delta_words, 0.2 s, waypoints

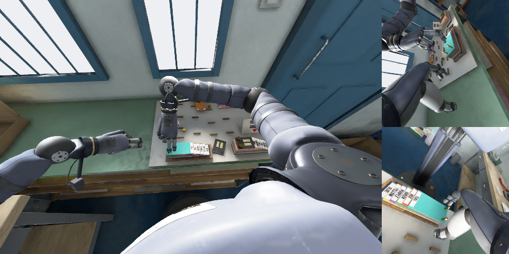R -75 482 272, -7 100 4, -3 4 -100, 72, tips 15 3 124, 23 90 125, 6 90 125, -10 40 66, -22 40 58. L -260 488 238, -4 92 39, -95 8 -30, 72, tips 15 -3 124, 24 -90 125, 6 -90 126, -10 -40 66, -21 -39 60. Base. Head -23 55. Camera 597, 0 82 58, 100 0 0

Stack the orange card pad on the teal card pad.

R right 21 down 2 away 45 tipaway 3 cw 13 tipleft 2 close 1t500499500i501501500m500501500r500500500l500500501 L right 1 tipaway 0 open 1t500500500i500500500m500500500r500500500l500500500 B500500499 E501500
